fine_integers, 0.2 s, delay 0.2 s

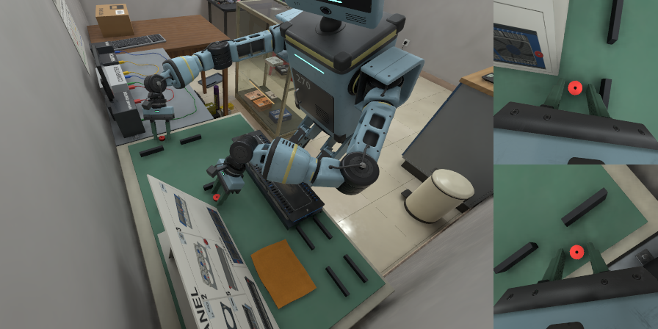R 724 -163 874, 19 46 -86, 92 -39 -1, 42. L 641 211 875, 45 -1 -89, -6 -100 -1, 41. Base. Camera 788 614 1515, -36 -56 -75, -87 48 5
72379,-16321,87421,-23200,-15318,-6208,4207,64101,21088,87488,30548,-946,7234,4140,0,0,0

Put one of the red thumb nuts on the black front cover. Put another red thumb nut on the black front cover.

72371,-16319,87421,-23210,-15311,-6214,0,64099,21086,87503,30548,-945,7235,140,2,0,0
